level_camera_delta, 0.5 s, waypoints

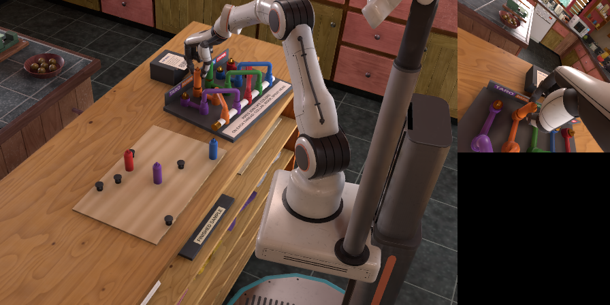R -61 1115 1732, -1 100 1, -73 -1 69, 9, tips 16 45 176, 26 88 178, 9 63 99, -14 58 88, -31 58 79. Base. Camera 1234, 3 65 76, 100 -5 0

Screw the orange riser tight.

R500500499500500500507t503495500i498505500m500500499r500500499l500500500 B500500500
